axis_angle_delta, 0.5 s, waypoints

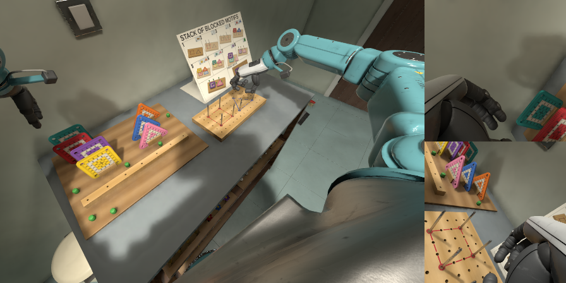R 556 -452 121, 8 9 -99, 71 69 12, 9, tips 18 30 107, 18 64 107, 7 43 74. L 663 176 220, -4 22 -97, -99 -16 1, 23, tips 15 -28 124, 24 -65 125, 6 -65 125. Base. Head -33 52. Camera 151 -41 525, 51 -34 -79, -55 -83 0

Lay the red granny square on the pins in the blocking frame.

right position: 0.0 0.0 0.0; gripper: 0.9; thumb: 0.0 0.0 0.0; index: 0.0 0.0 0.0; middle: 0.0 0.0 0.0
left position: 2.0 -2.2 -7.9; rotation: 0.82 -0.11 0.57 2.7; gripper: 2.3; thumb: 0.0 0.1 0.0; middle: 0.0 0.0 0.0
base: 0.0 0.0 0.0
